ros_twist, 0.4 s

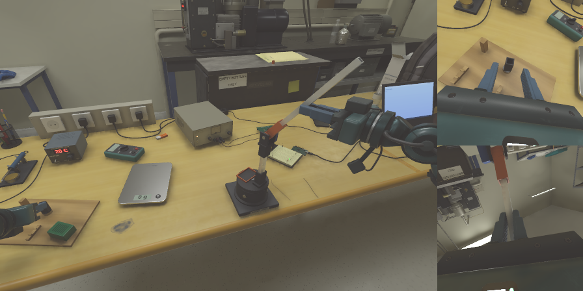R 564 -175 1154, 70 71 -5, -71 71 1, 12. L 495 585 844, 77 29 -57, 36 -93 1, 45. Base. Head 3 34. Camera 118 5 1352, 82 4 -56, 5 -100 0

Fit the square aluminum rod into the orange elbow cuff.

right_twist: {linear: {x: 0.033, y: 0.034, z: -0.069}, angular: {x: 0.00, y: 0.00, z: 0.00}}
right_gripper: {position: 0.000}
left_twist: {linear: {x: 0.000, y: 0.000, z: 0.000}, angular: {x: 0.00, y: 0.00, z: 0.00}}
left_gripper: {position: 0.045}
cmd_vel: {linear: {x: 0.000, y: 0.000}, angular: {z: 0.000}}
head: {pan: 0.00, tilt: 0.00}
